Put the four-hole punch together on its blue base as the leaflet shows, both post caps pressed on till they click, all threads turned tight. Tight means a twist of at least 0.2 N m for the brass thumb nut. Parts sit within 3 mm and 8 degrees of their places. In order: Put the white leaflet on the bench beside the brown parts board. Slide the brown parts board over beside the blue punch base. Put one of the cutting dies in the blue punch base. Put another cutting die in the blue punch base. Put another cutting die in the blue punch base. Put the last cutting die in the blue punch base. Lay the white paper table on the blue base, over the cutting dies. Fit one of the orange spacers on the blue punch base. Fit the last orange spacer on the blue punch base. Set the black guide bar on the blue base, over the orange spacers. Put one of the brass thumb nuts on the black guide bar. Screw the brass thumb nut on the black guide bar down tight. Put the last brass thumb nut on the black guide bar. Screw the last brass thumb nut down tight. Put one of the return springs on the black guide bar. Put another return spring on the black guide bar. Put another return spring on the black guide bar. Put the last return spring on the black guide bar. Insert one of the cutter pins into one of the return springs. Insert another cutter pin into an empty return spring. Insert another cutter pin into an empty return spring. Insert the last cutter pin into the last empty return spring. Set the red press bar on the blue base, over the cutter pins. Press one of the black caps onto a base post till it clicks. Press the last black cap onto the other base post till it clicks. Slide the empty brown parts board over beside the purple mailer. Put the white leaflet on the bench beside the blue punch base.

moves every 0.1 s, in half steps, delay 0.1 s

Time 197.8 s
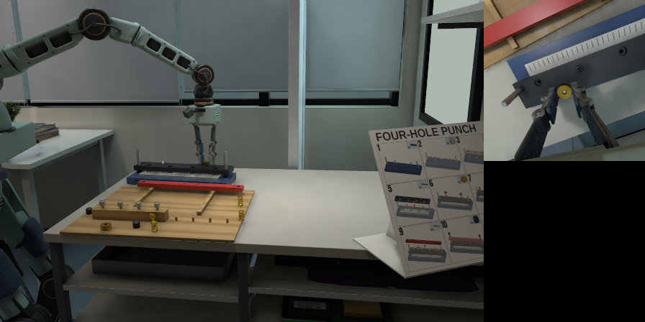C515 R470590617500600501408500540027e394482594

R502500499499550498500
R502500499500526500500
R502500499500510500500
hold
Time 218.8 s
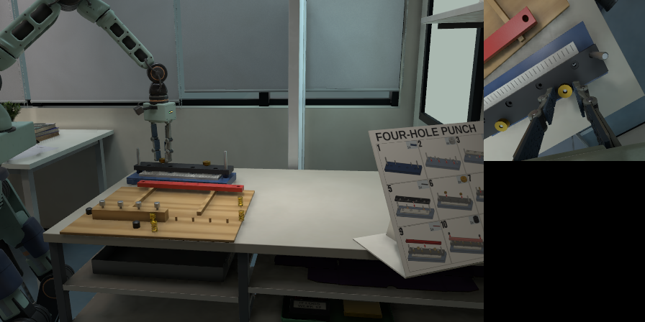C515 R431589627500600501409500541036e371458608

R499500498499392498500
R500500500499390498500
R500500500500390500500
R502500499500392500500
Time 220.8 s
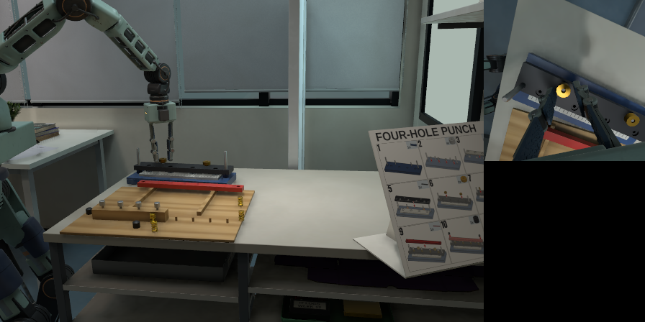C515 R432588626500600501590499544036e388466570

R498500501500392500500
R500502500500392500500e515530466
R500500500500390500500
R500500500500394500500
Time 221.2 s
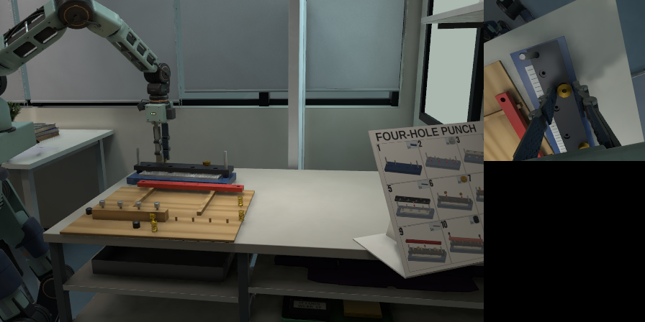C515 R432588626500600501518499598036e391471563

R500500500499408498500
R500502500499430498500
R500500500500462500500
R500500500500488500465
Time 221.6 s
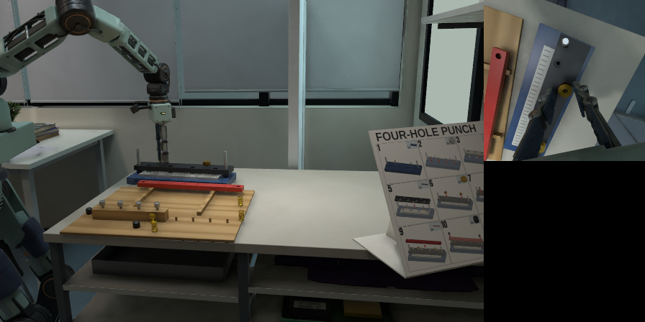C515 R432588626501600501458500591036e393476559

hold
hold
hold
hold
hold
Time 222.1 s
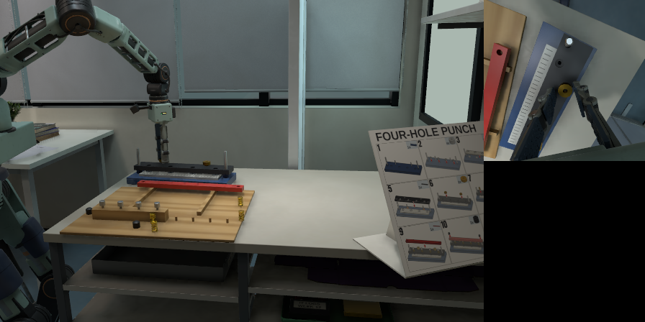C515 R432588626501600501456500590036e393476559

hold
hold
hold
hold
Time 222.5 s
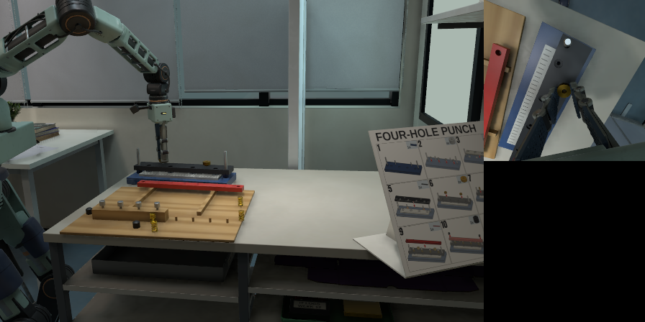C515 R432588626501600501456500590025e393476559

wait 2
R501500497500526500500e500500500
R501500497500556500500
R501500497501580502500
R501500497501598502500
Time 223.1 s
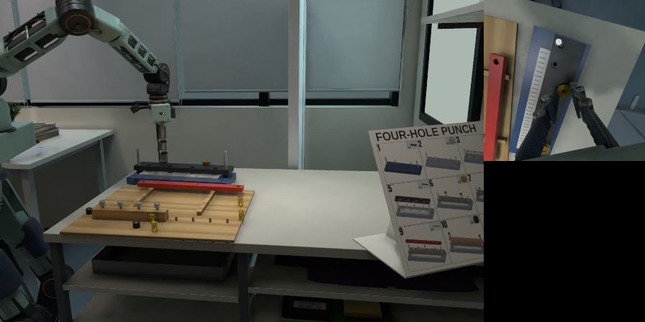C515 R432588626501600501475499597025e393475559

R501500497500606500500
R501500497500606500500
R501500497500608500500
R502500499500606500500e489480526
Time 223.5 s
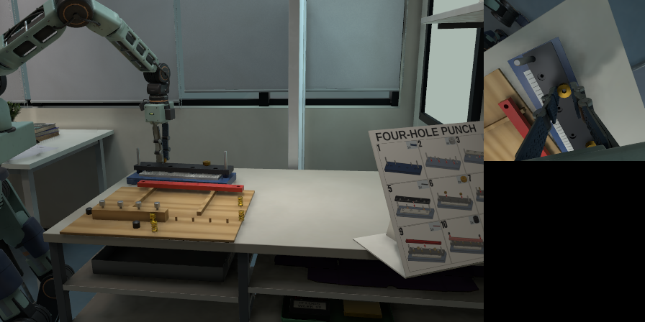C515 R432588626500600502548498588025e390470565

R502500499500606500500
R502500499501606502500
R502500499501606502500
R502500499500606500500
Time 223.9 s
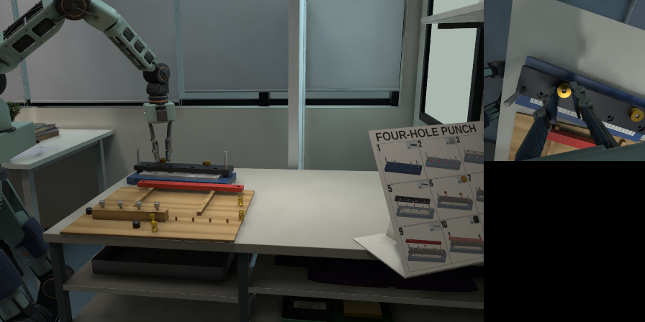C515 R431588626501600502593499537025e388465570

R503500501498606501500
R503500501500606500500
R504500500500606500500
R504500500500606500500
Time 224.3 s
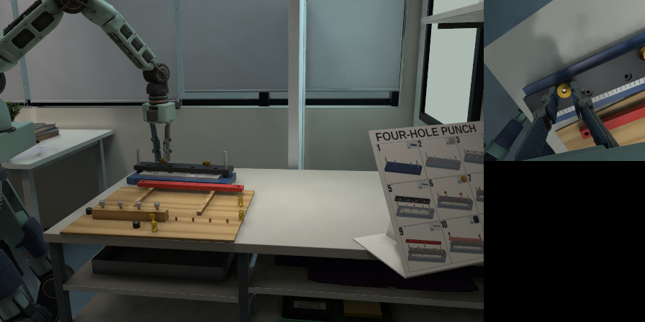C515 R431589626501600502587500450025e384461578

R504500500500604500500
R504500500500604500500e487490528
R504500499500606500500
R504500499502608499500
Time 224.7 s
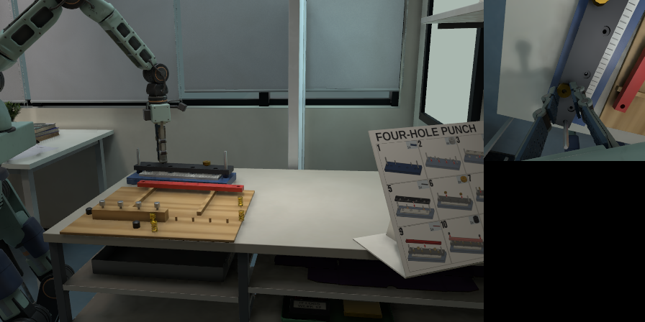C515 R431589626501600502526501403025e381459586

R506500498500606500500
R506500498500606500500
R506500498500606500500
R504500499499606498500
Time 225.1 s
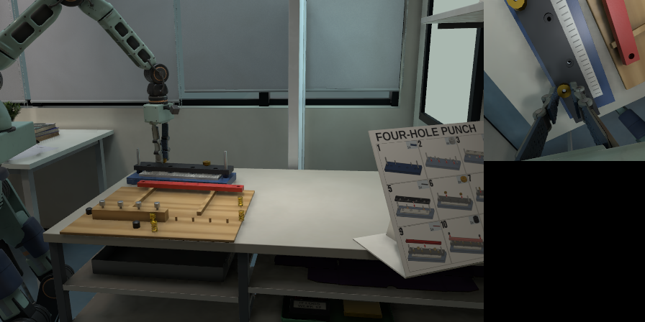C515 R431589627500600502449502414025e378457593

R503500497499604498500
R503500497500606500500
R503500497500606500500
R503498497498606501500e486504531
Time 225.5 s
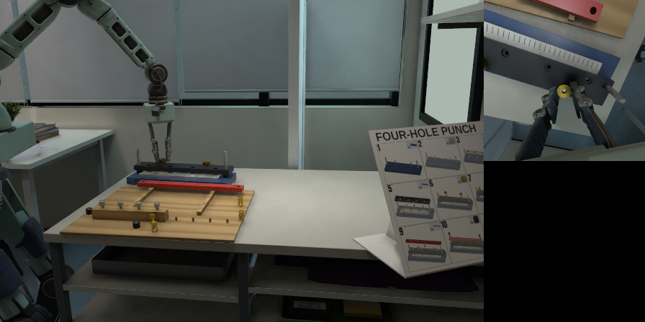C515 R431589627500600502403501477025e374457601

R503498497498606501500
R503498497498606501500
R501498497500604500500
R501498497500602500500
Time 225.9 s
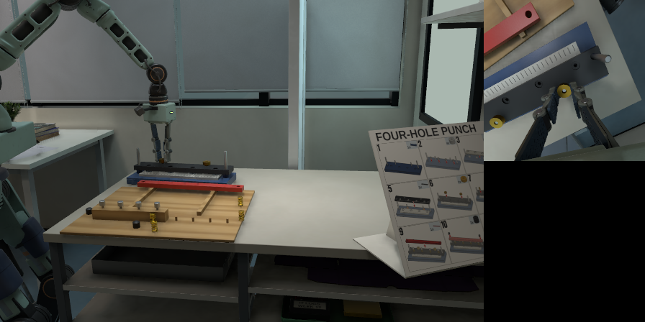C515 R431589627500600502410499545025e371458608

R501498497500590500500
R501498497498568501500e483514543
R501498497498538501500
hold
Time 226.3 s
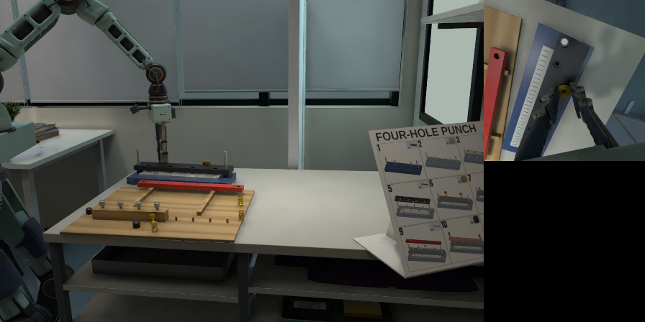C515 R431589627500600502461498592025e367460615

hold
R501498497500500500511
hold
hold
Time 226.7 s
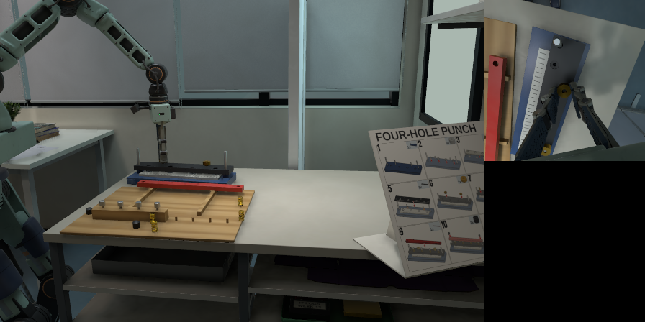C515 R431589627500600502471498596027e367460616

hold
R499500503500494500500
R498500501500472500500
R500500500500444500500
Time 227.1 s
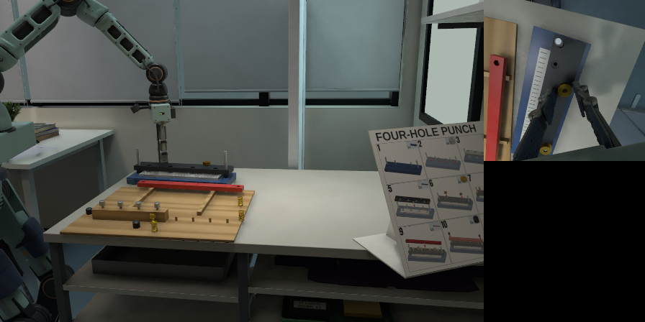C515 R431589627500600502469498595036e367460616

R500502500499418498500
R500500500499400498500
R500500500498392501500
R502500499500392500500
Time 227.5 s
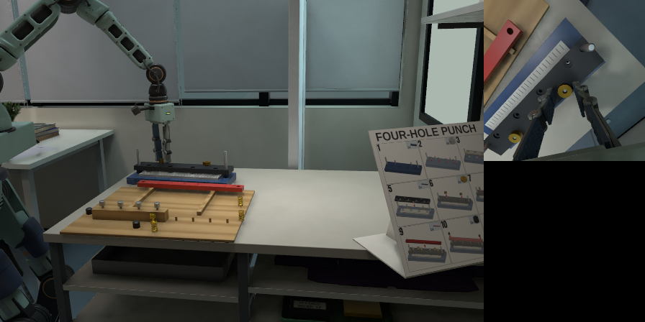C515 R431589627501600501423500563036e369459612

R500500500500390500500
R499498498499390498500
R500500500499390498500
R500500500500392500500
